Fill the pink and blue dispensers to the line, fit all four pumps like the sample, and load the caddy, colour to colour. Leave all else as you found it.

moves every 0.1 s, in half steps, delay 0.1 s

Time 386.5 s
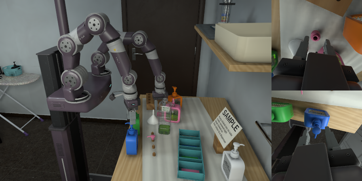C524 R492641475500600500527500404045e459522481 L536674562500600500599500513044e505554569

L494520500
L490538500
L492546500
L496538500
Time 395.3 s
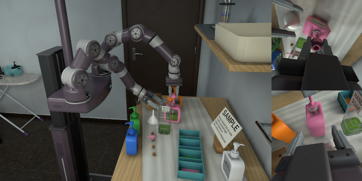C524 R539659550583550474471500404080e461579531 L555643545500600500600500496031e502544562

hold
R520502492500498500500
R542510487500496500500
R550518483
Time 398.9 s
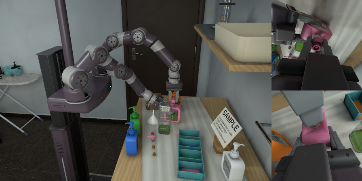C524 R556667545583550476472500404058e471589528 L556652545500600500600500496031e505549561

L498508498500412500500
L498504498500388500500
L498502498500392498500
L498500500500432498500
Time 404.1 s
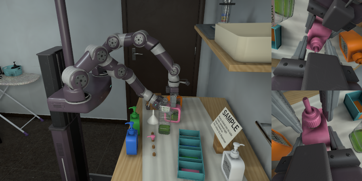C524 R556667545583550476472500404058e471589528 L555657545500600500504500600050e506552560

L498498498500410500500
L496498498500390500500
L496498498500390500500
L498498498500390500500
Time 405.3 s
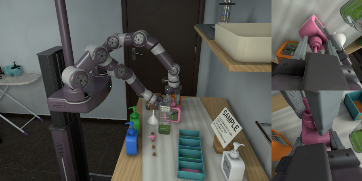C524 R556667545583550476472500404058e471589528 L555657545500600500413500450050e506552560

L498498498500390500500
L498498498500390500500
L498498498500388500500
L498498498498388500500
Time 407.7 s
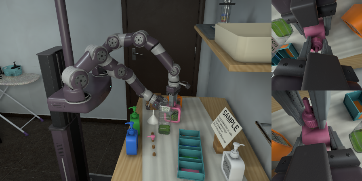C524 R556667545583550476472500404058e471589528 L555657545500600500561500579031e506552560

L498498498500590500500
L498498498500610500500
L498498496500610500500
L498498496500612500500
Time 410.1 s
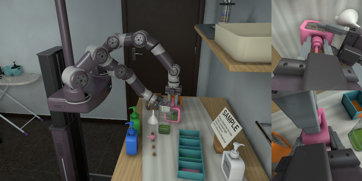C524 R556667545583550473469500405058e471590528 L555657545500600500411500546032e506552560

L496498500500618500500
L496498500500618502500
L496498500500610500500
L496498502502574500500
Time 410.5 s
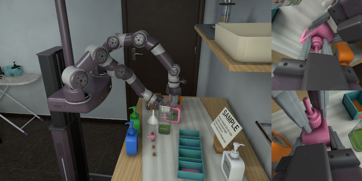C524 R556667545583550473469500405058e471590528 L555657545500600500472500596032e506552560

hold
L496498500500510500500
hold
hold
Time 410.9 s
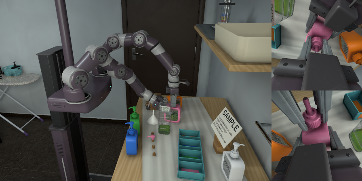C524 R556667545583550475471500404058e471590528 L555657545500600500503500600031e506552560

hold
hold
hold
hold
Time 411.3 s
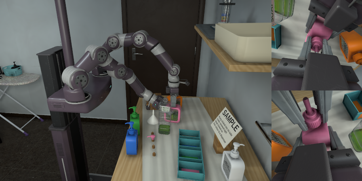C524 R556667545583550475471500404058e471590528 L555657545501600500503500600030e506552560

hold
hold
hold
hold
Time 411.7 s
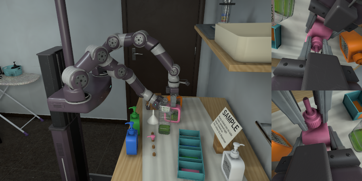C524 R556667545583550475471500404058e471590528 L555657545501600500503500600030e506552560

hold
hold
hold
hold
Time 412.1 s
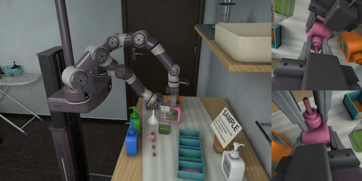C524 R556667545583550475471500404058e471590528 L555657545501600500503500600030e506552560

hold
hold
hold
hold
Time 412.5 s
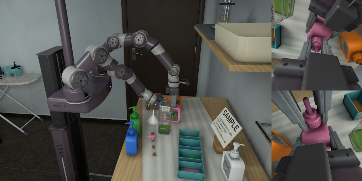C524 R556667545583550475471500404058e471590528 L555657545501600500503500600030e506552560

hold
hold
hold
hold
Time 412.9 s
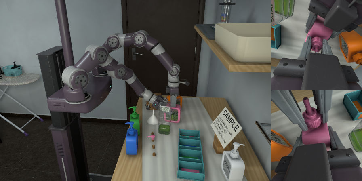C524 R556667545583550475471500404058e471590528 L555657545501600500503500600030e506552560

hold
hold
hold
hold
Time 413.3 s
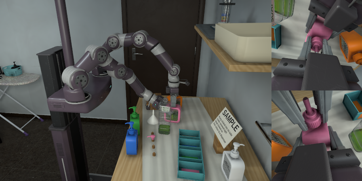C524 R556667545583550475471500404058e471590528 L555657545501600500503500600030e506552560

hold
hold
hold
hold
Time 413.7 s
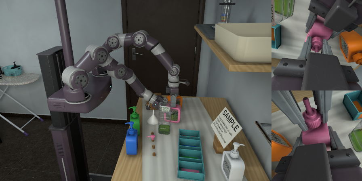C524 R556667545583550475471500404058e471590528 L555657545501600500503500600030e506552560

hold
hold
hold
hold
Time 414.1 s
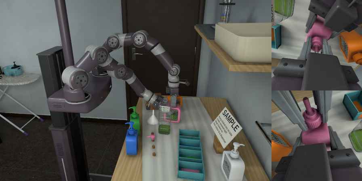C524 R556667545583550475471500404058e471590528 L555657545501600500503500600030e506552560

hold
hold
hold
hold
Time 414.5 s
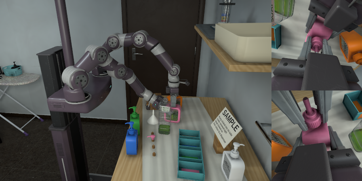C524 R556667545583550475471500404058e471590528 L555657545501600500503500600030e506552560

L496498500502502500520
hold
hold
hold
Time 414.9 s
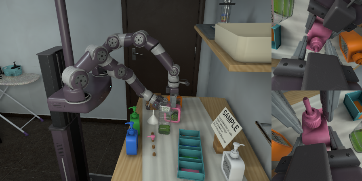C524 R556667545583550476472500404058e471589528 L555657545500600500504500600050e506552560

hold
hold
hold
L498498498500458500500
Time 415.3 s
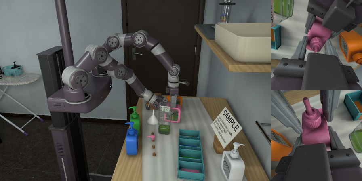C524 R556667545583550476472500404058e471589528 L555657545500600500504499600050e506552560

L498498498498416500500
L498498498498394500500
L496498498500394500500
L496498498500394500500
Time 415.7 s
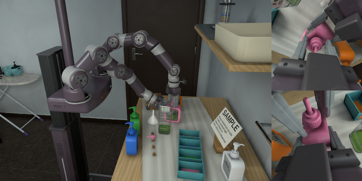C524 R556667545583550476472500404058e471589528 L555657545500600500457500590050e506552560

L498498498500402500460
L498498500500436500460
L498498500500476500460
L496498500500494500490
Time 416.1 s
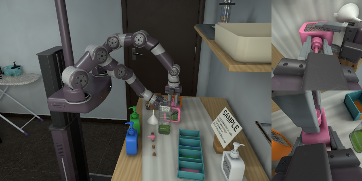C524 R556667546584550477473500404058e471589528 L555657545500600500412500547031e506552560

L496498498500498500490
L496498498500498500490
hold
hold
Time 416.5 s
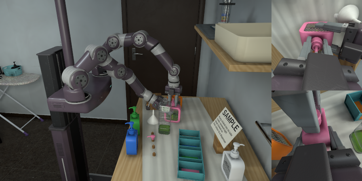C524 R556667546584550477474500404058e470589527 L555657545501600500411501546031e506552560

hold
hold
hold
L496498500500534500500
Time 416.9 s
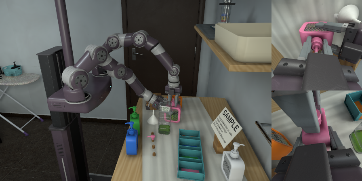C524 R556667546584550477474500404058e470589527 L555657545501600500411501546031e506552560

L496498500500572500500
L496498500502594500500
L496498500502598500500
L494498500502602502500
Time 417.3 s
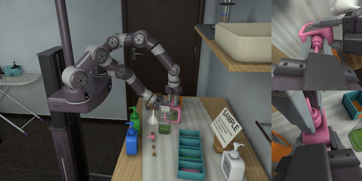C524 R556667545583549474470500405058e471590528 L556657545501600499434501575032e506552560

L494500500502596502500
L494500500502562500500
L494500500502530500500
hold
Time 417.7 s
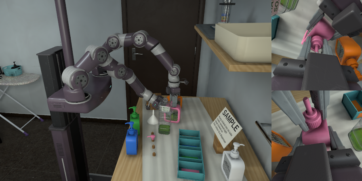C524 R556667545583550474470500405058e471590528 L556657545501600500485501599032e506552560

hold
hold
hold
hold
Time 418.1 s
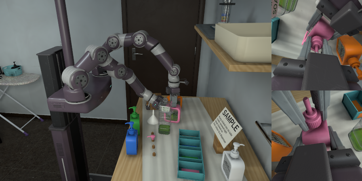C524 R556667545583550474470500405058e471590528 L556657545501600500487500599031e506552560

hold
hold
hold
hold
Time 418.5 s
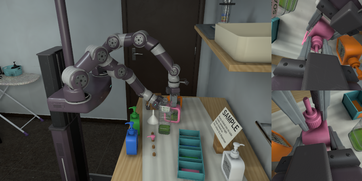C524 R556667545583550474470500405058e471590528 L556657545501600500487500599031e506552560

hold
hold
hold
hold
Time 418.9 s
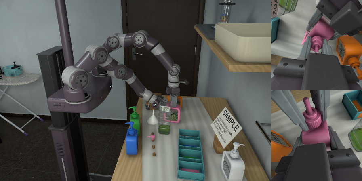C524 R556667545583550474470500405058e471590528 L556657545501600500487500599031e506552560

hold
hold
hold
hold
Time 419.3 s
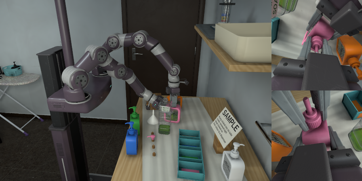C524 R556667545583550474470500405058e471590528 L556657545501600500487500599031e506552560

hold
hold
hold
hold
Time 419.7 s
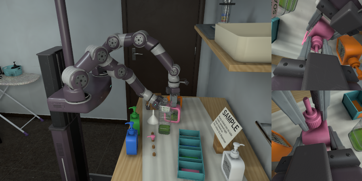C524 R556667545583550474470500405058e471590528 L556657545501600500487500599031e506552560

hold
hold
hold
hold
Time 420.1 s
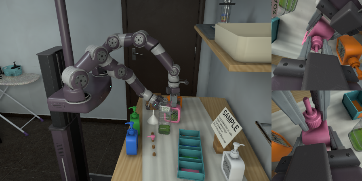C524 R556667545583550474470500405058e471590528 L556657545501600500487500599031e506552560

hold
hold
hold
hold
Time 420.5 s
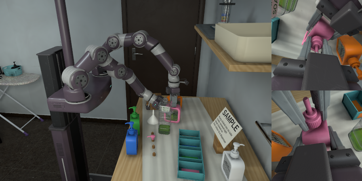C524 R556667545583550474470500405058e471590528 L556657545501600500487500599031e506552560

hold
hold
hold
hold
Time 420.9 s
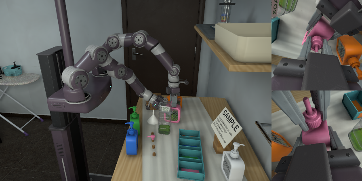C524 R556667545583550474470500405058e471590528 L556657545501600500487500599031e506552560

hold
hold
hold
hold
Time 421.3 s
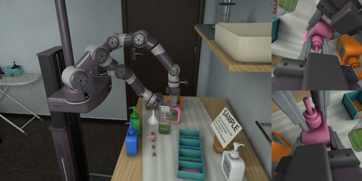C524 R556667545583550474470500405058e471590528 L556657545501600500487500599031e506552560

R500496500500494500522 L494500502502506502519
hold
R500498500 L496498500500506500500
hold
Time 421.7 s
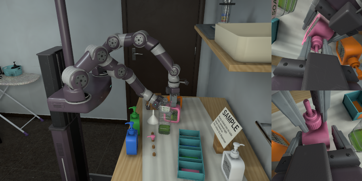C524 R556667545583550475471500404080e471589528 L555657545500600500488500599031e506552560

hold
hold
R488494502 L498498498
R466480507
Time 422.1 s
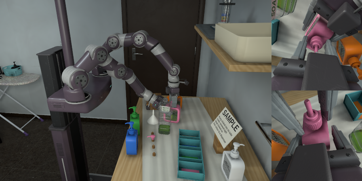C524 R556667545583550476472500404080e471589528 L555657545500600500490500600050e506552560

R444466513
R434458517
R434458511
R440456495
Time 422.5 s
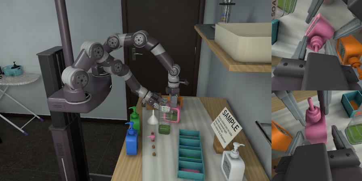C524 R547662548584550477473500404080e465582529 L555657545500600500490500600050e506552560

R449452475
R457450457e477436475 Le500504500
R463452445
R469454439
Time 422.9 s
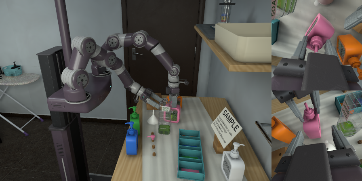C524 R536652545584550477473500404080e458570525 L555657545500600500490500600050e506552560

R473456435500502502500
R477456433
R480458432500504504500
R480460430500504504500
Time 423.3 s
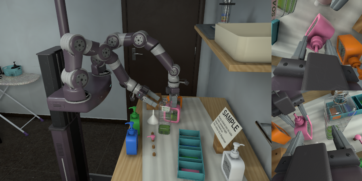C524 R530643532583551477473500404080e452559516 L555657545500600500490500600050e506553560

R480460430500504504500
R482460430500504506500
R482462430502504508500
R482464430502506510500
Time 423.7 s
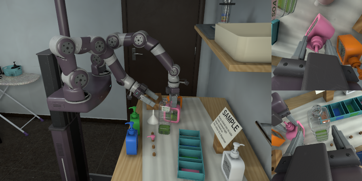C524 R527635518581554476472500404080e447548506 L555657545500600500490500600050e506553560

R484466430502506512500 L498486500
R484468428504506516500 L498458500
R482470428504508518500 L496428500500498500500
R480472428506510522500 L494406498498494498500
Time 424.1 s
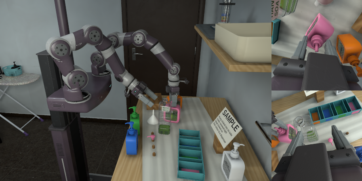C524 R523628503575562476469500405080e446535499 L555654545500600500490500600050e505550560

R482474426505510526500 L482398492496486498495
R482478426505510530500 L462402477494474496500
R482484432507510530500 L445414461490462494500
R483490444507510528500 L431434446488452492500
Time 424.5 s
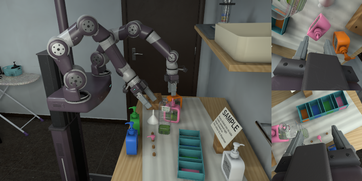C524 R519624488561575475464498407080e445523493 L552634542503600497480503598045e496536562

R487496454505510524500 L425450434484446492500
R489498460505508524500 L428460422482438492500
R489500462506508522500 L432470414480432496500
R491502464504508520500 L438478407478426498500
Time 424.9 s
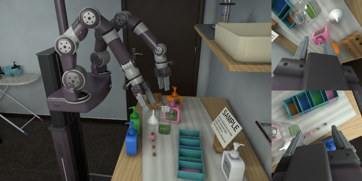C524 R516623478544587476459496409080e451515489 L537623530513599490446515583045e480524560

R491502466504508520500 L444490401478422502500
R489504466504508522500 L452508397476418507500
R489506464505508526500 L460530401476414513500
R487510460507508528500 L468558415478410520500
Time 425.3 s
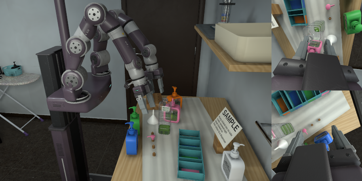C524 R514624470528593477455492411080e459513485 L526621510520597485411524539045e472522554

R485514456507510532500 L475582433481406524500
R483518452507510532500 L483598454487404526500
R481520446507508528500 L487606470493406526500
R479522438506506520500 L488608482499408524500
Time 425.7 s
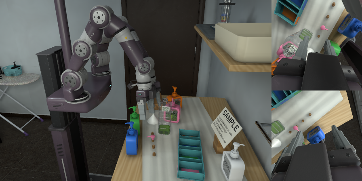C524 R511627460505598482451487414080e466516479 L521636496515598485405511472045e477532542

R481522436 L490606488504414522500
R485520438496498492500 L492594492506424518500
R489518442490494478500 L492584496508434516500
R493512454489492470500 L492570498508448512500
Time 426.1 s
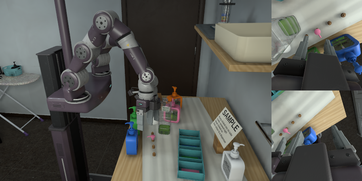C524 R508632447498599485450486415080e469520471 L519658492506600495437500422045e484549531

R499506466489490470500 L494554498506462506500
R500500480491492474500 L498528500502480502500
R502498490494494478500
R500498494496494482500
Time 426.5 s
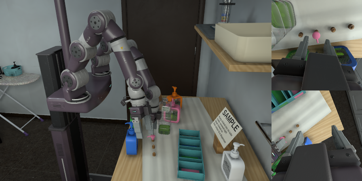C524 R507635438518596478453489413080e465519467 L518669491500600501462501408045e488560527

R498500496496494486500e478510502
R496500500
hold
hold
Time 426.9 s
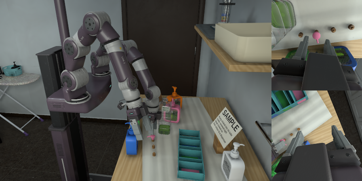C524 R507635437528593477455491411080e461520467 L518669492500600500462501407045e488560527

hold
hold
R498498504500500498500
R496498506 L498498506
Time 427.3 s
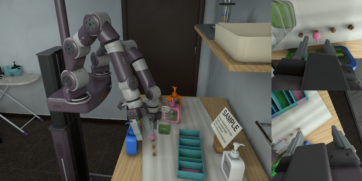C524 R507635437528593477455491411080e461520467 L519669491500600500462501407045e488560527

hold
hold
hold
R498498504
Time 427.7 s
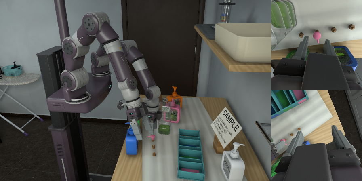C524 R507635437529593477455492411080e460521467 L519669492500600500462500407045e488560527

hold
hold
hold
hold
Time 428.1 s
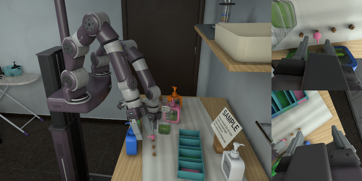C524 R507635437529593477455492411080e460521468 L519669492500600500462501407045e488560527

hold
R500498498498498494500
R500498494496498490500
R498498494496498486500
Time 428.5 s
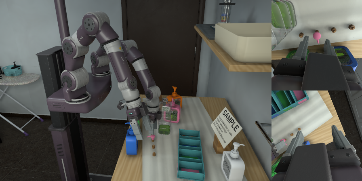C524 R507635437530592477455492411080e459521468 L519669492500600500462501407045e488560527

R498498494496496486500
R498500494496496486500
R498502494496496486500
R498502498498494486500e472522507
